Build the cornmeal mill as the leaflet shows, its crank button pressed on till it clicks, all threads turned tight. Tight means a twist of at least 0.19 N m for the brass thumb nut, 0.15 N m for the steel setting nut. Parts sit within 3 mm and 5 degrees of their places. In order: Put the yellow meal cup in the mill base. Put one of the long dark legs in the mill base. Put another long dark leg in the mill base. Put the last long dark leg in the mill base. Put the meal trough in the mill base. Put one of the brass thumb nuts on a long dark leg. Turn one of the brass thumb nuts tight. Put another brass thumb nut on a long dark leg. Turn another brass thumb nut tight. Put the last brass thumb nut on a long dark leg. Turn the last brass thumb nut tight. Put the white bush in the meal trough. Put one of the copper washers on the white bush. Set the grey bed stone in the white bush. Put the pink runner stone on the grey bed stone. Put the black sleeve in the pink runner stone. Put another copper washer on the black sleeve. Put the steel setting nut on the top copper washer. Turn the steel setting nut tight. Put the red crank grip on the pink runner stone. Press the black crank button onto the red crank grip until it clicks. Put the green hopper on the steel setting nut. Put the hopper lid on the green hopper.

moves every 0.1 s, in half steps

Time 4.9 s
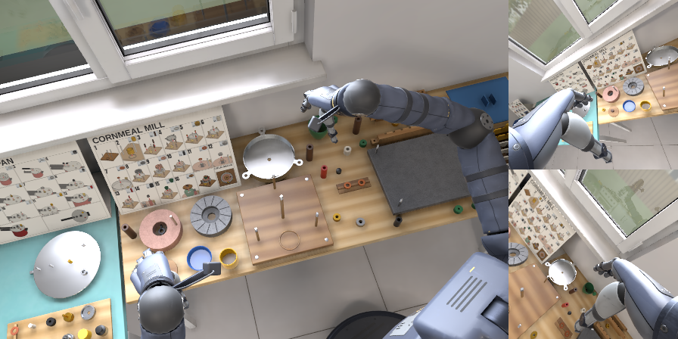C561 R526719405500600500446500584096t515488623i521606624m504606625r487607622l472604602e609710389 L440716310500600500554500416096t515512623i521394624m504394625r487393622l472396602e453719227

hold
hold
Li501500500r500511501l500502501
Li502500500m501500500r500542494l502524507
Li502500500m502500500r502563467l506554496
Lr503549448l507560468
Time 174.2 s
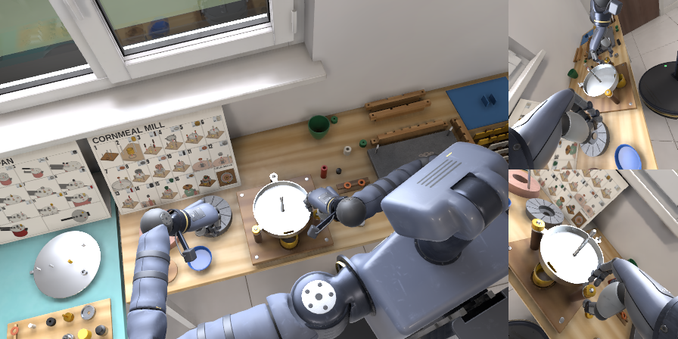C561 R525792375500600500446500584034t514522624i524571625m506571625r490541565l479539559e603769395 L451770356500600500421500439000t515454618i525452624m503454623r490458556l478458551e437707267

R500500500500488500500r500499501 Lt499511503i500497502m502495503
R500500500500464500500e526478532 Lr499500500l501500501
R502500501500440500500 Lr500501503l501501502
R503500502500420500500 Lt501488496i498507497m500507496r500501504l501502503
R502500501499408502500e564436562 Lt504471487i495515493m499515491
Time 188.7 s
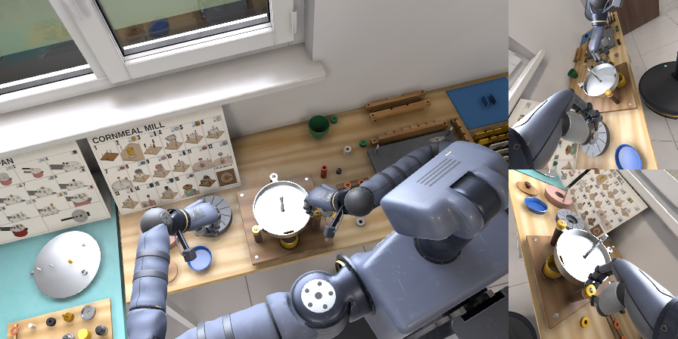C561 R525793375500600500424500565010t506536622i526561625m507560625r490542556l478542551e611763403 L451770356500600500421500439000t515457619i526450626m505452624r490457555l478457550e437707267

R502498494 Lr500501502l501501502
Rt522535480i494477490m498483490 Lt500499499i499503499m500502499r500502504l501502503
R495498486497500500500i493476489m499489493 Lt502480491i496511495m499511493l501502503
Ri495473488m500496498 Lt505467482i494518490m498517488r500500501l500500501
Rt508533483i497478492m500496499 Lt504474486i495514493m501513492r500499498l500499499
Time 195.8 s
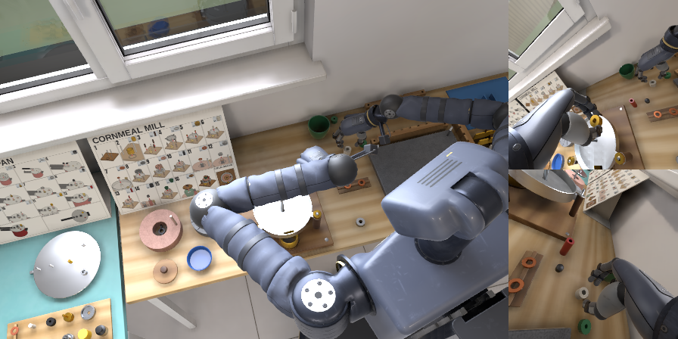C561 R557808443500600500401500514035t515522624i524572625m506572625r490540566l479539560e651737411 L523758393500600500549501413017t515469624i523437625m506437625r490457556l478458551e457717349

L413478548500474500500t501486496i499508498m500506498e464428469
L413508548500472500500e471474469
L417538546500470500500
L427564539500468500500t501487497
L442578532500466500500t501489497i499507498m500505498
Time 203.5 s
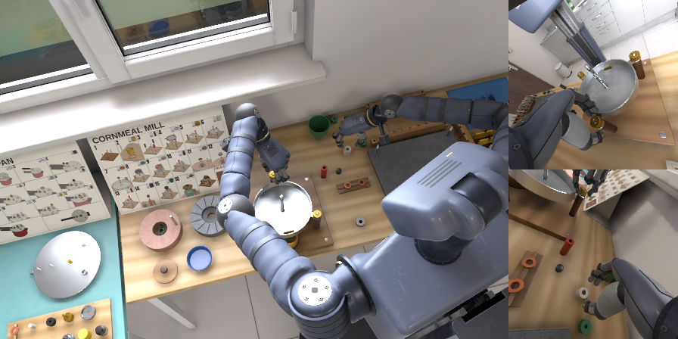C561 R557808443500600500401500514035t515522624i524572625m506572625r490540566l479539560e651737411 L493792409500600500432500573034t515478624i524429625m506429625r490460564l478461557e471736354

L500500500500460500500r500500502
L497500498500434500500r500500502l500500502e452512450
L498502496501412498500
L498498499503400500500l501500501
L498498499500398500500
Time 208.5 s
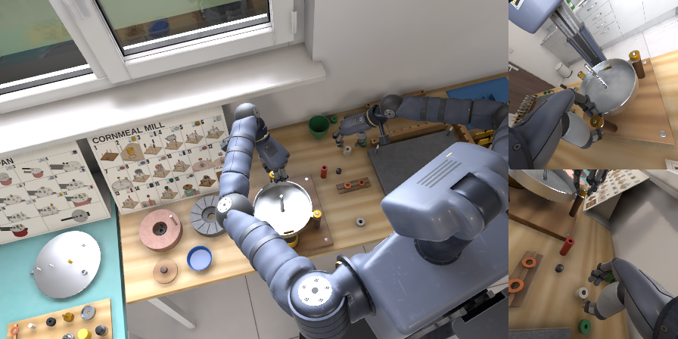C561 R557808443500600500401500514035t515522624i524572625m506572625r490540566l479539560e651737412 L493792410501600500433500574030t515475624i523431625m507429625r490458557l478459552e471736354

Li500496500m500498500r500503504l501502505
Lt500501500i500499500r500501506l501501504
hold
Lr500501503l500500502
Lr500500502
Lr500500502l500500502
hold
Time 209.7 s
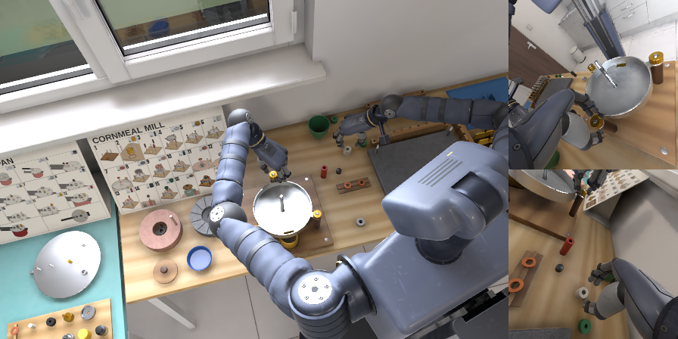C561 R557808443500600500401500514035t515522624i524572625m506572625r490540566l479539560e651737411 L493792409500600500412500547034t515478624i523428625m507428625r490460566l479461559e466737350

L498500499502402501500
L498498499500398500500e443530409
L500498497501398498500
L501500498501398498500
L501500498503398500500
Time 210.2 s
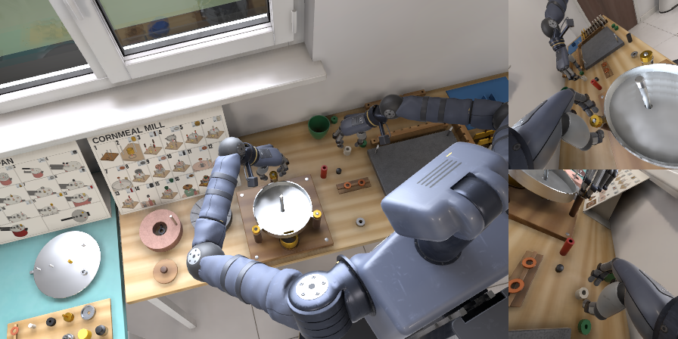C561 R557808443500600500401500514035t515522624i524572625m506572625r490540566l479539560e651737411 L493792409500600499411499455034t515478624i523428625m507428625r490460566l479461559e453745327

L501498498503400500500e480520429
L503498500503402500500e508546441
L503500500500402500500e523556458
L501500498500402500500
L502500501502400501500
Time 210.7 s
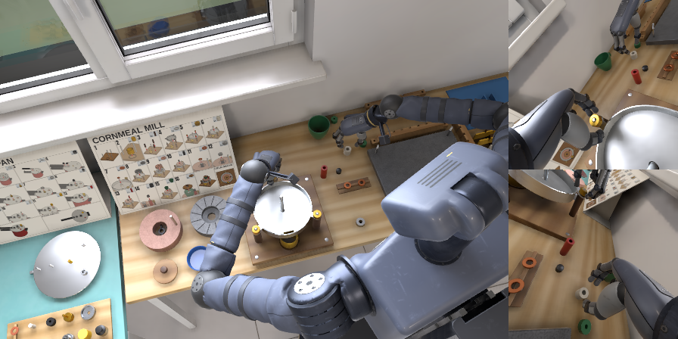C561 R557808443500600500401500514035t515522624i524572625m506572625r490540566l479539560e651737411 L493792409501600499483500401034t515478624i523428625m507428625r490460566l479461559e454755313

L502500501502398501500
L502500501500398503500
L500498503500402503500t500495500i500505500m499505500
L502498501499416502500t500491500i500509500m499509500
L502500501499440502500t501488498i500505499m499505499r500500499l500500499
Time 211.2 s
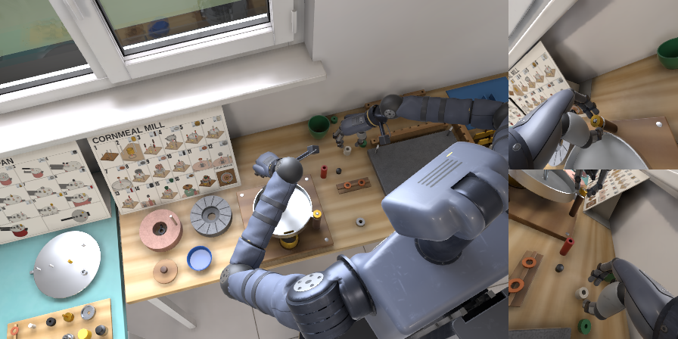C561 R557808443500600500401500514035t515522624i524572625m506572625r490540566l479539560e651737411 L493792409501600501563500423022t515471624i524435625m506435625r490460566l479461559e469767321

L501502498499470502500t500498500i500503500m500502500r500500501l500501500
L501500498499494502500t500497499i500502499m500502499r500499500
L500500500499504502500t502481494i499511497m500511496r500499498l500500499
L500502500499512502500t504467485i497518493m499517492r500500497l501500497
L500500500499534502500t505463482i497520493m499518492r500500497
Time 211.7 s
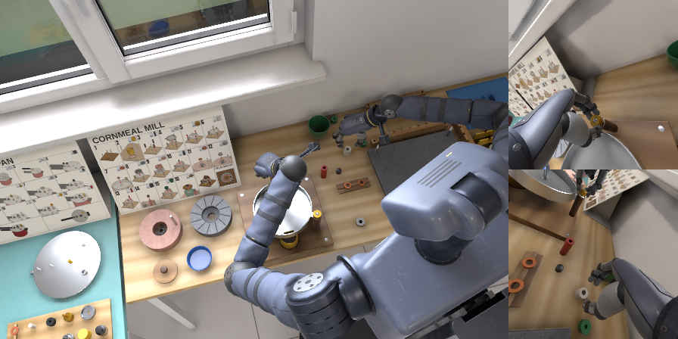C561 R557808443500600500401500514035t515522624i524572625m506572625r490540566l479539560e651737411 L493792409500600500564500423016t515468623i524437624m505437624r490460564l479461557e472768322

L500500500500558500500r500500497l501499497
L498500499500580500500t505464482i497520492m501517492r500500497
L498500499498594499500r500500497l500500498
L500500500498598499500r500500497l500500498
L500500500501600498500
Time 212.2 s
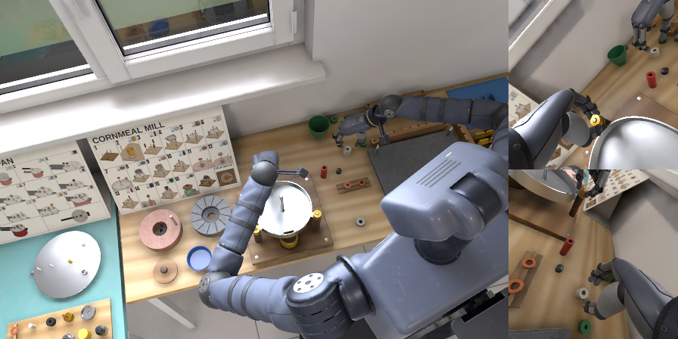C561 R557808443500600500401500514035t515522624i524572625m506572625r490540566l479539560e651737411 L493792409499600500488500401016t516468623i524437625m506437624r490460559l479460554e458759314

L501500498501598498500r500499497l500499498
L500500500498596499500
L500500500498596499500
L501500498498596499500i497519493r499499499l500499499
L501500498498598499500t503465483
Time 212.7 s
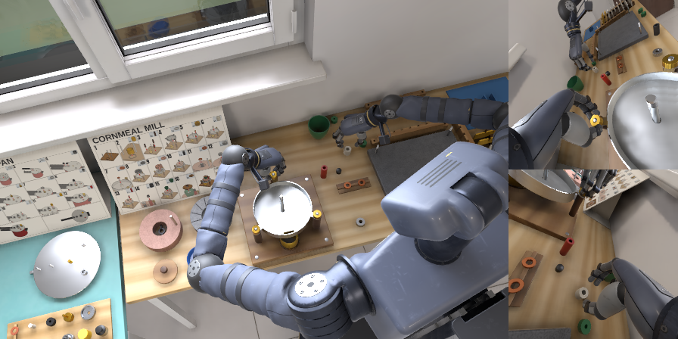C561 R557808443500600500401500514035t515522624i524572625m506572625r490540566l479539560e651737411 L493792409499600500414499449016t516468623i525437625m506437624r490458557l478459551e452749321

L501500498500600500500
L501500498500600500500m499517492r500499499
L501500498500600500500t503466484i496517493
L501500498500600500500
L501500498499600502500t503468485m499516493
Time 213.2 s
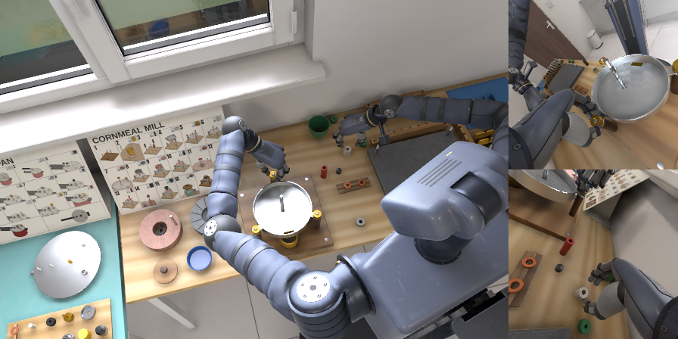C561 R557808443500600500401500514035t515522624i524572625m506572625r490540566l479539560e651737411 L493792410501600500408501539016t516468623i525438625m507437624r490457556l478459551e463742343

L501500498499600502500i496516494e552452578
L501500498499598502500m499515493r500499500e545438567
L501500498500584503500e536442553
L500500497502564501500t502475490i498513496m499511495
L500500497500536500500t500491498i499505499m500504499r500501500
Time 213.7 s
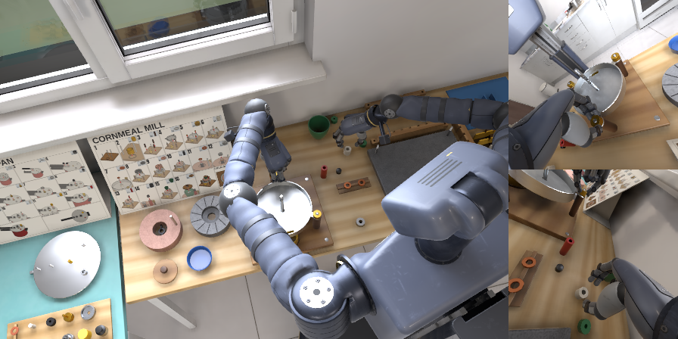C561 R557808443500600500401500514035t515522624i524572625m506572625r490540566l479539560e651737412 L493792410501600500460500592016t517469623i524437625m505438624r490457556l478459551e474730359

Lt500501500i500499500m501499500
Lt499502500i500498500m501497500
Lt499502500i500497500m500496500
Lt500503500i500496500m500496500
Lt500507500i500495500m500494500r500501502l500500503
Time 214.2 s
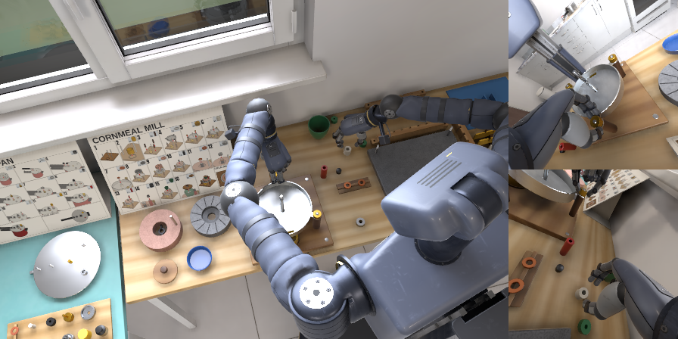C561 R557808443500600500401500514035t515522624i524572625m506572625r490540566l479539560e651737412 L493792409500600500462500592026t516473624i524433625m506433625r490458556l478459551e475729359

Lt499506500i500495500r500502506l500501503
Lt499503500r500500505l501502506
Lr500500503
Lm500499500r500500502l500500503
L500500500500502500500m500499500r500500502l500500502
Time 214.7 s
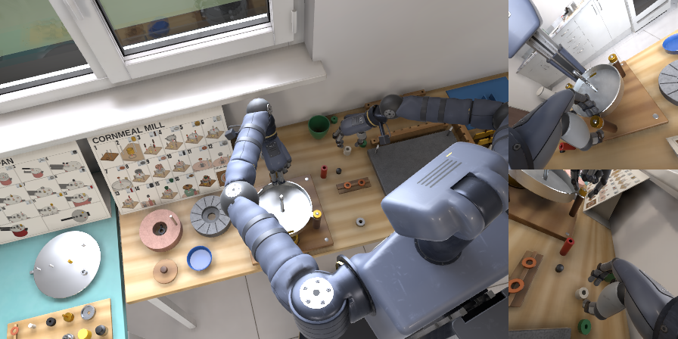C561 R557808443500600500401500514035t515522624i524572625m506572625r490540566l479539560e651737411 L493792409500600500462500592034t515478624i524429625m506429625r490459563l478460558e475729359

Lm500500501r500500502
Lr500500502
Lr500500502l500500501
L500500500500496500500
L500500500500474500500r500501501
L498500499500448500500e471506479
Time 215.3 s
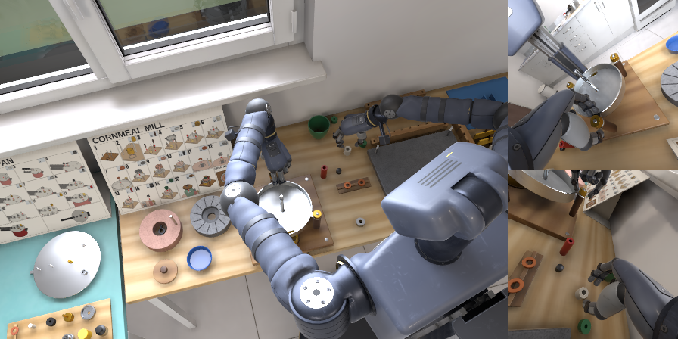C561 R557808443500600500401500514035t515522624i524572625m506572625r490540566l479539560e651737411 L493792410500600500455500589034t515478624i524429625m506429625r490459566l478461560e474730359

L498500499500424500500
L498500499500408500500
L497500498501400498500e430522427
L498498499503398500500
L500498497501398498500
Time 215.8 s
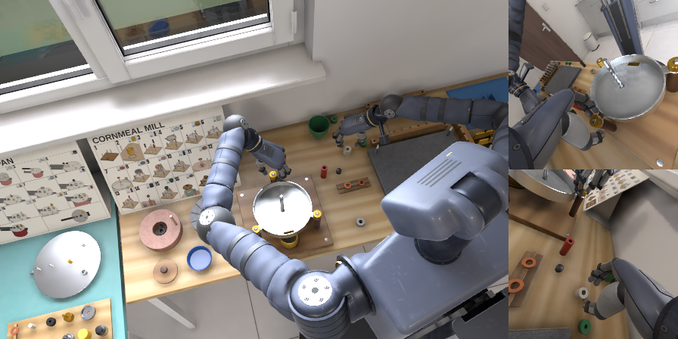C561 R557808443500600500401500514035t515522624i524572625m506572625r490540566l479539560e651737411 L493792409499600500403499526034t515478624i524429625m506429625r490460566l478461560e458735343

L500500497501398498500
L501500498501398498500e448506412
L501498498501400498500
L501498498503406500500
L504500498503412500500e482510447
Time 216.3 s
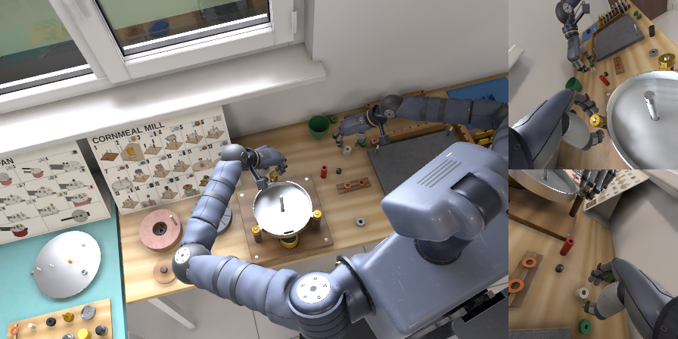C561 R557808443500600500401500514035t515522624i524572625m506572625r490540566l479539560e651737411 L493792409500600500422499437034t515478624i524429625m506429625r490460566l478461560e446736322

L504500498501414498500e503542455
L503500500500412500500e528578461
L500500500500406500500e545590476
L500500500502400501500
L502500501500398503500
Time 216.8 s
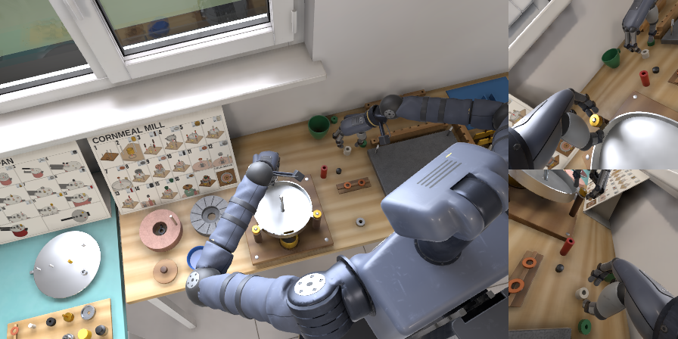C561 R557808443500600500401500514035t515522624i524572625m506572625r490540566l479539560e651737411 L493792409501600500497500400034t515478624i524429625m506429625r490460566l478461560e453753314

L502498501499398502500
L502500501499406502500t500493500i500507500m500508500
L502500501499422502500t500495500i500505500m500504499
L503500500499446502500t501485497i499507498m500507497r500499499l501500499
Lt500497500i500505500m500505500r500499500l501500500
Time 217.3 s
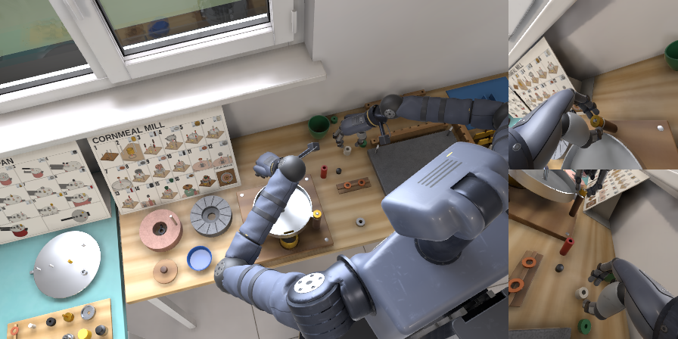C561 R557808443500600500401500514035t515522624i524572625m506572625r490540566l479539560e651737412 L493792409501600501568500426021t515471623i524435625m506435624r490460566l479461559e467764324

L500502500499498502500t500504501i500503501m500503501r500500501
L498502499499504502500t501490498i499504499m500504499r500500499l500500499
L501502498499516502500t503472489i498511495m499510494r500500497l500500497
L501500498500538500500t505462481i497518492m499516491
L498500499498562499500r500500497l501500497
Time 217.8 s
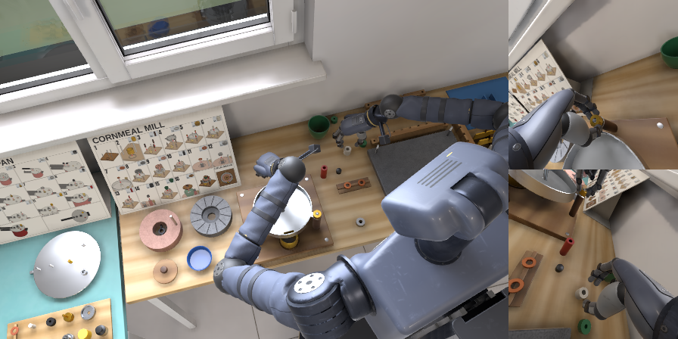C561 R557808443500600500401500514035t515522624i524572625m506572625r490540566l479539560e651737412 L493792409500600500558500418016t516467623i523436625m505437624r490460563l479461557e465763322

L497500500498584499500t504464482i497521492m500519491r500500497e441460459
L498500499500596500500l500499498
L500500500501600498500r500500497l500500498
L500500500500600497500
L503500500500598497500i497519492r500499497l500499498e459432509
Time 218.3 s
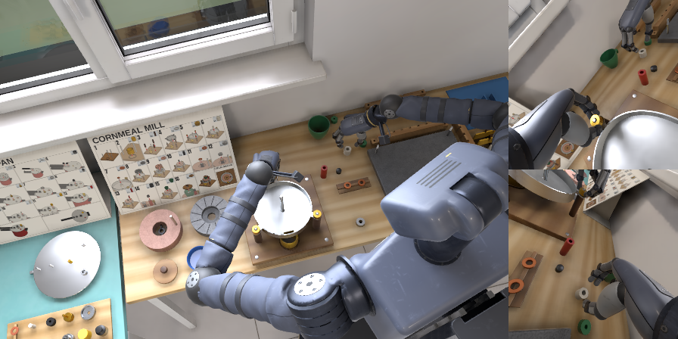C561 R557808443500600500401500514035t515522624i524572625m506572625r490540566l479539560e651737412 L493792409499600500475500403016t515467623i524437625m507437624r491460559l479460554e451751315

L503500500501596498500t504465483i497519493m498519491l500499498e460414531
L500500500501590498500e479432542
L498500499498588499500t506466484i497516494m498518492r499499499l500499499
L499500502498592499500t506468485r499499499l500499499
L499500502500598500500t506469486m499517492
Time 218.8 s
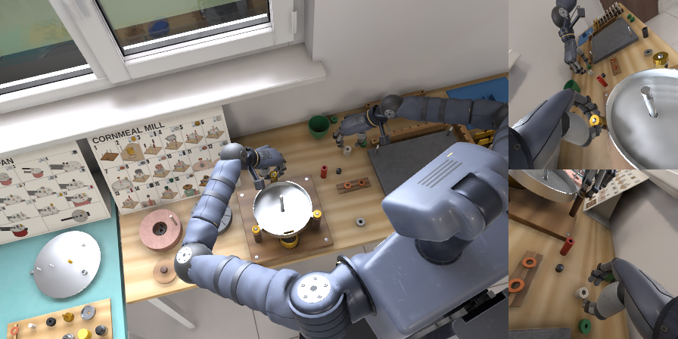C561 R558808443500600500401500514035t515522624i524572625m506572625r490540566l479539560e651737411 L493792409500600500410500457015t514468623i525438625m505437624r490458557l478458551e448738326

L500500500500600500500t505470486i496515494m500515493r500499499
L502500501500600500500t504470487
L502500501500602500500t504471487
L503498500499602502500t504469486i498517494e565472584
L503500500499600502500t504468485i498518493m500515493
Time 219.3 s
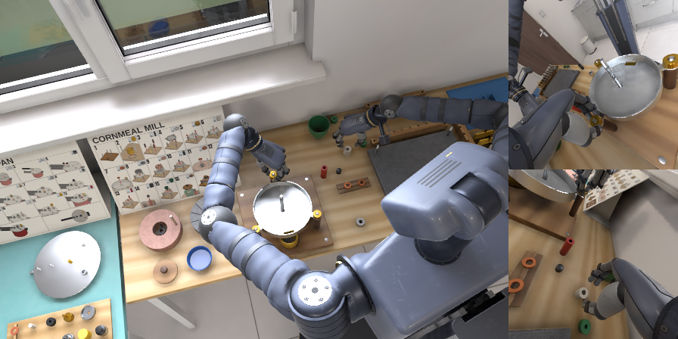C561 R557808443500600500401500514035t515522624i524572625m506572625r490540566l479539560e651737412 L493792409501600500412500548016t516468623i523437625m505438624r490457556l478458551e463734348

L501500498499598502500
L501498498499584502500
L501498498500564503500t502475490i497513496m501511495e534476535
L501498498500538503500t501491498i499504499m501504499
Lt500501500i500499500m500499500
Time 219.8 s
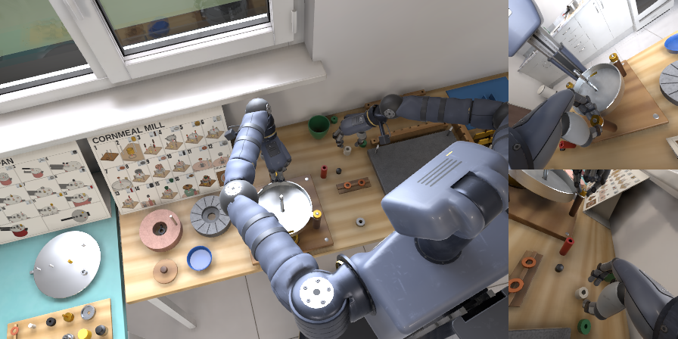C561 R557808443500600500401500514035t515522624i524572625m506572625r490540566l479539560e651737411 L493792410500600500461500592017t516469624i524437625m505438625r490457556l478458551e475728360

Lt500502500i501498500m499498500
Lt500502500i500497500m499497500
Lt500503500i500496500m500496500
Lt500508500i500495500m501493500r500500503l500502504
Lt499506500i500496500m501495500r500501504l500501503
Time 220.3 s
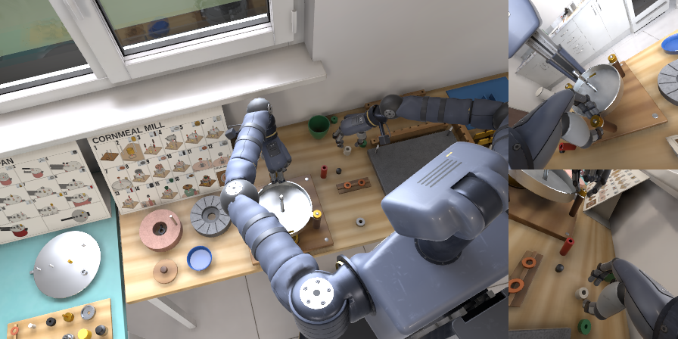C561 R557808443500600500401500514035t515522624i524572625m506572625r490540566l479539560e651737411 L493792410500600500462500593028t516474624i524432625m505432625r490458557l478459552e475728360

Lr500502507l501502506
Lr500501504
Li500499500m501499500r500499503l500500503
Lr500500502l500500502
Lr500500502l500500502
hold
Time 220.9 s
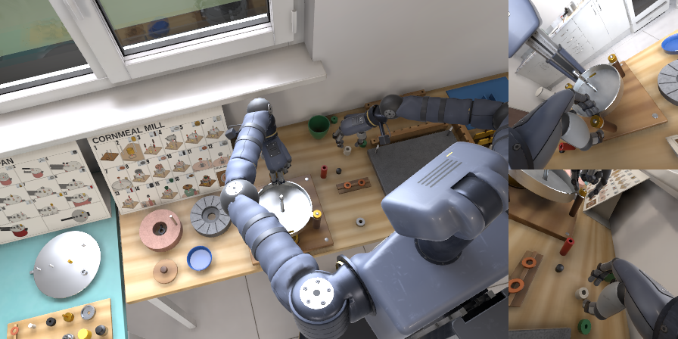C561 R557808443500600500401500514035t515522624i524572625m506572625r490540566l479539560e651737411 L493792410500600500462500592035t515478624i524429625m506429625r490459565l478461559e475728360

Lr500501501
L500500500500496500500r500501501
L500500500500474500500
L498500499501448498500
L497500498501424498500
L498502496500408500500e437518444
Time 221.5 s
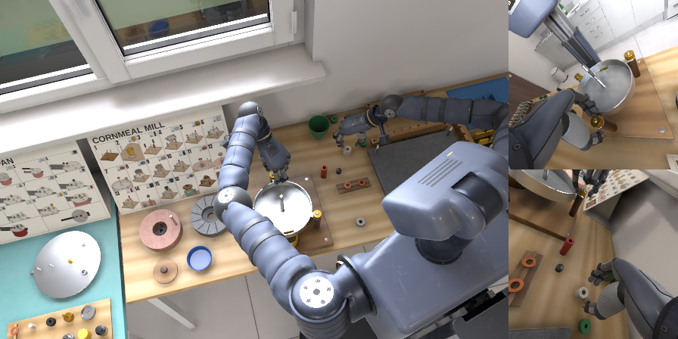C561 R557808443500600500401500514035t515522624i524572625m506572625r490540566l479539560e651737411 L493792410500600500432500573035t515478624i524429625m506428625r490460566l478461559e469731355

L500500497500400500500
L500498497501398498500
L498498499501398498500e435516413
L498500499501398498500
L501500498501400498500
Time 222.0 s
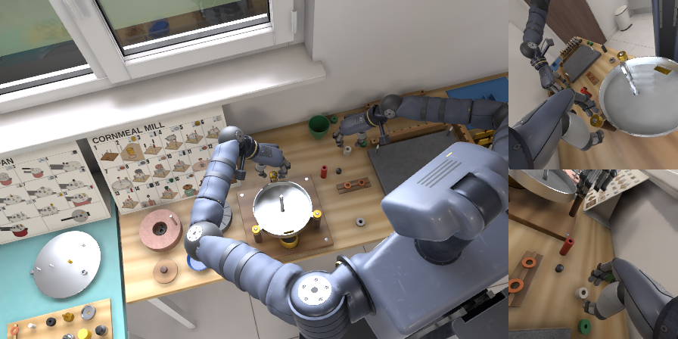C561 R557808443500600500401500514035t515522624i524572625m506572625r490540566l479539560e651737411 L493792409499600499401499487035t515478624i524429625m506428625r490460566l478461559e451735334

L502500497501400498500
L501498498503406500500
L504498498503416500500
L504500498501418498500e498530459
L504500498501416498500e523572462
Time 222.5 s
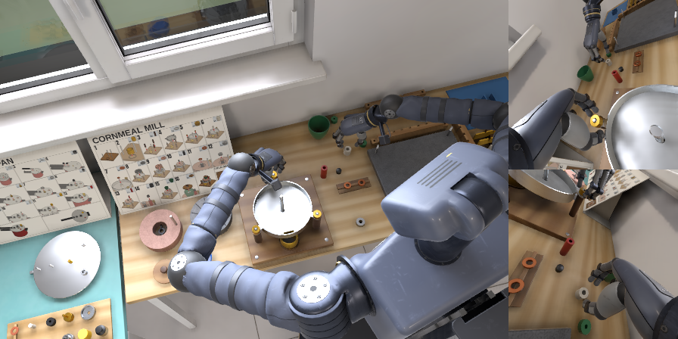C561 R557808443500600500401500514035t515522624i524572625m506572625r490540566l479539560e651737411 L493792409500600500445500417035t515478624i524429625m506428625r490460566l478461559e445738318

L503500500500410500500e540588472
L500500500499404502500
L500502500500400503500
L500500503500398503500
L502500501500402500500t500495500i500505500m500505500
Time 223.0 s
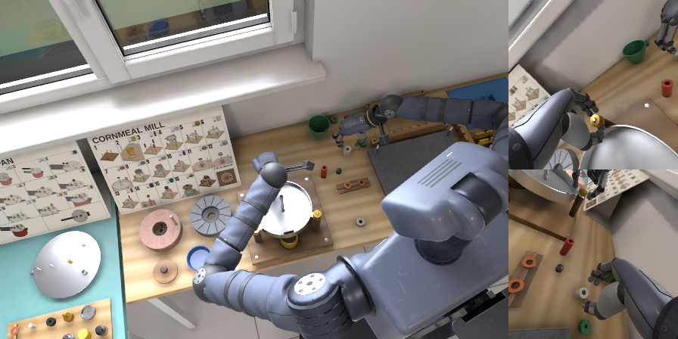C561 R557808443500600500401500514035t515522624i524572625m506572625r490540566l479539560e651737411 L493792409500600500531500405035t515478624i524429625m506428625r490460566l478461559e457756318

L502500501499418502500t500489500i500511500m500511500
L503502500499440502500t500495500i499502500m500502500
Lt500501500i499501500m500500501
Lt501495499i499504499m500503499
L498500499499504502500t502478493i499513497m499513496r500500498l501500498
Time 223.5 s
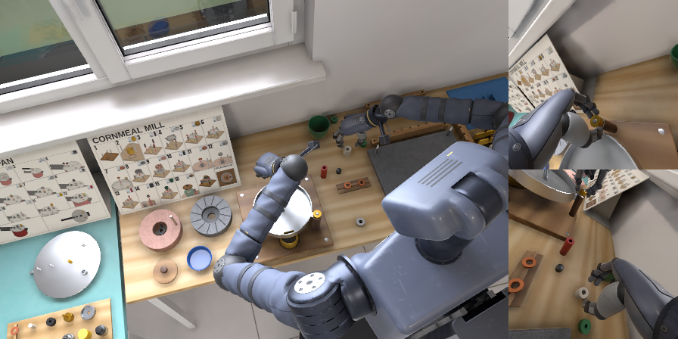C561 R557808443500600500401500514035t515522624i524572625m506572625r490540566l479539560e651737411 L493792409500600501569500428022t515472624i523435625m506434625r490460566l478461559e466762325

L500500500499512502500t504465485i498519494m499519492r500500497
L501500498499532502500t504466484i497518493r500500497l501500497
L500500497498556499500t504466484i497518493r500500497
L498500499498580499500t503471488i497516494m499514494r500500497l501500498
L498500499500596500500t503470487i497517494m499515493r500500497l500500498e438452460
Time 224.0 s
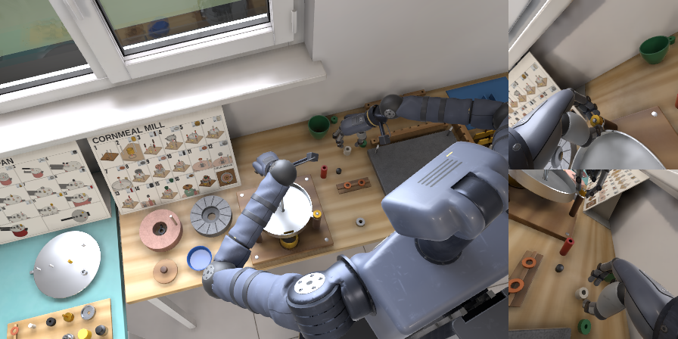C561 R557808443500600500401500514035t515522624i524572625m506572625r490540566l479539560e651737411 L493792409500600500534500406016t516468623i524438625m506438625r490460561l479461556e458758319

L498500499500600500500t503466484i496519493m500517492r500500497l500500498
L498500499500598497500t503465483i497520492m500517492l500500498
L500500500500594497500t502467484i497520492m500516492r500499498l500499498e466446500
L501500498501590498500t502468485i497519493m499516493r500499498l500499498
L500500500501588498500t501469486i497518493m500515493
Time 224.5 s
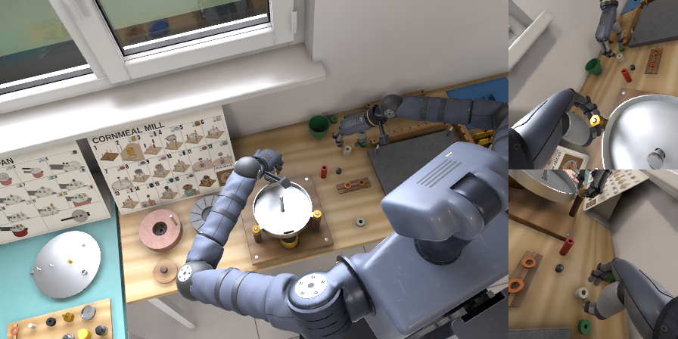C561 R557808443500600500401500514035t515522624i524572625m506572625r490540566l479539560e651737411 L493792409499600500448500415016t517468623i524438625m506438625r491459558l479460553e447744317

L500500500498588499500t501470487i497517493r499499499l500499499
L500500500500590500500t501471487m500514493l500499499
L500500500500596500500t501472488i496516494m499514494r500499499
L500500500500600500500r500498499l500499499
L500500500500600500500
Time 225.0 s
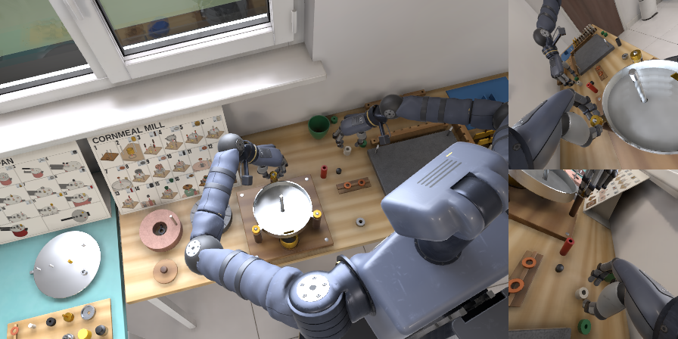C561 R557808443500600500401500514035t515522624i524572625m506572625r490540566l479539560e651737411 L493792409500600500401500486016t516468623i523437625m505438625r490458556l478458551e453741333

L500500500500600500500e550468588
L502500501499600502500
L502500501499600502500
L500498500500602500500
L503498500502590501500e550466557
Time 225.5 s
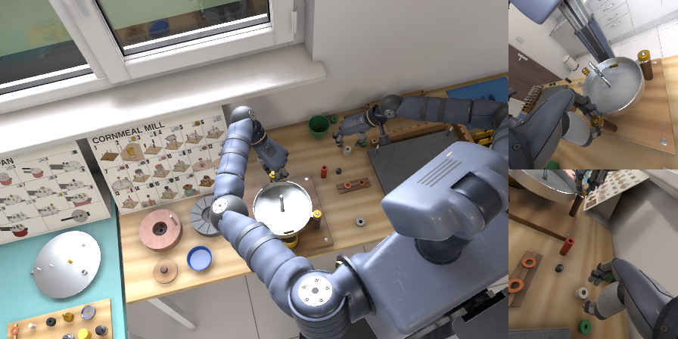C561 R557808443500600500401500514035t515522624i524572625m506572625r490540566l479539560e651737411 L493792410501600500431501572016t516468624i523437625m505438625r490457556l478458551e469733354

L503498500500574503500t500473489i498516494m500513494
L501498498500548503500t499486496i499508498m501506498e522478524
L501498498500520500500t499500500i500499500m500499500
Lt500501500i500498500m500498500
Lt500502500i500497500m499497500
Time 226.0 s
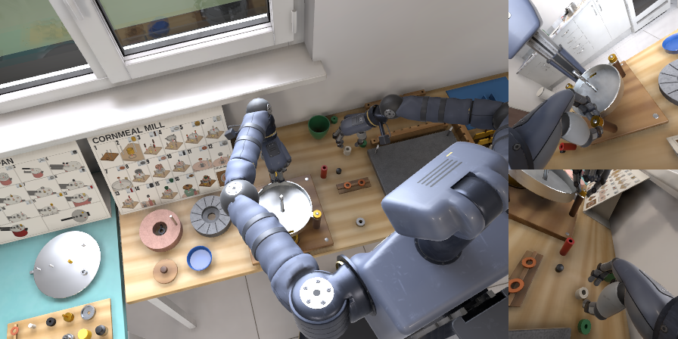C561 R557808443500600500401500514035t515522624i524572625m506572625r490540566l479539560e651737411 L493792409501600499462501592020t516471624i524436625m505437625r490457556l478458551e475728360

L500500500t500502499i500496500m500496500
Lt500507500i500494500m500493500r500502502l500501502
Lt499506500i500495500m501494500r500501504l500501503
Lr500503504l501502506
Lm501499500r500501506l501501503
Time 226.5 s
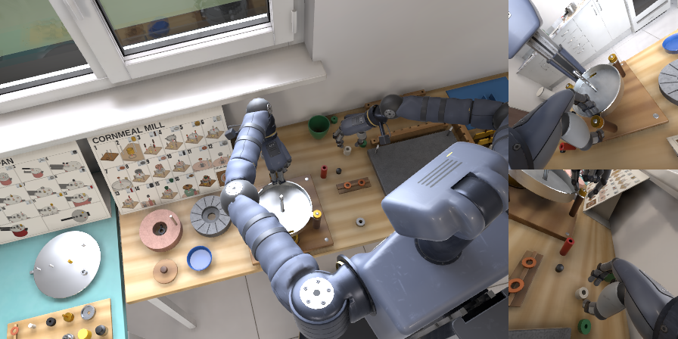C561 R557808443500600500401500514035t515522624i524572625m506572625r490540566l479539560e651737411 L493792409501600500462501592034t515478624i524429625m505429625r490459559l478459554e475728360

Lr500500504l500500502
Lr500500504l500500502
hold
Lr500500502
Ll500500501
Lr500500501
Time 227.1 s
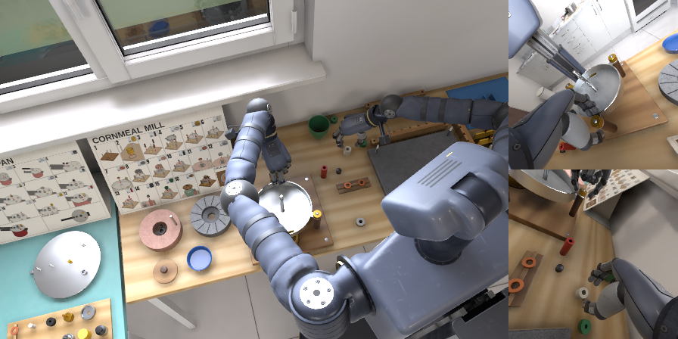C561 R557808443500600500401500514035t515522624i524572625m506572625r490540566l479539560e651737411 L493792409501600500462501592034t515478624i524429625m506429625r490460565l478460558e475729360

L500500500500484500500
L500500500500460500500l501501501
L498500499500434500500
L497500498500412500500
L497500498500402500500e432520433
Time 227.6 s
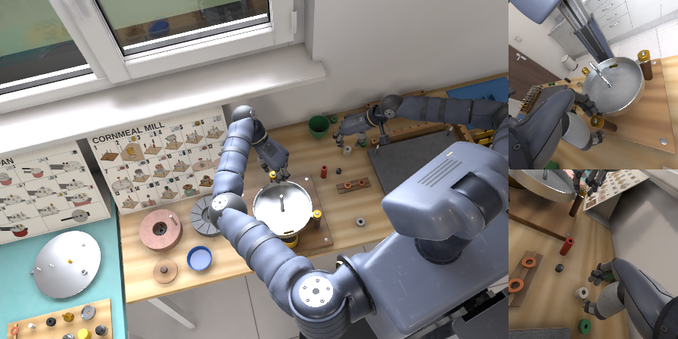C561 R557808443500600500401500514035t515522624i524572625m506572625r490540566l479539560e651737411 L493792410500600500418500558034t515478624i524429625m506429625r490460566l479461559e467732353

L500500497500400500500
L500500497501398498500
L500500497503398500500e436514411
L500498497503398500500
L501498498501398498500
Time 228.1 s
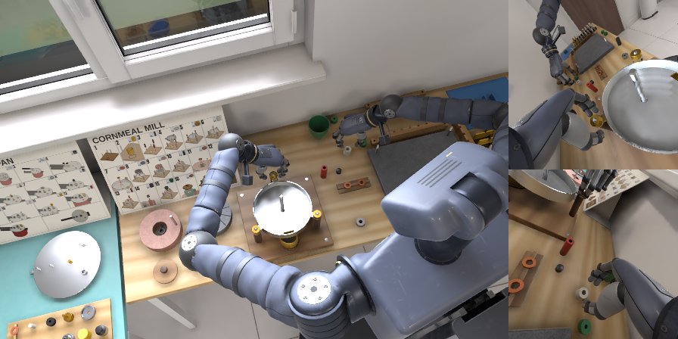C561 R557808443500600500401500514035t515522624i524572625m506572625r490540566l479539560e651737411 L493792409499600500406499467034t515478624i524429625m506429625r490460566l479461559e450736331

L501498498501404498500
L504500498501410498500
L506500499503414500500e491522454
L504500498503416500500e515562459
L501500498500412500500e538588468
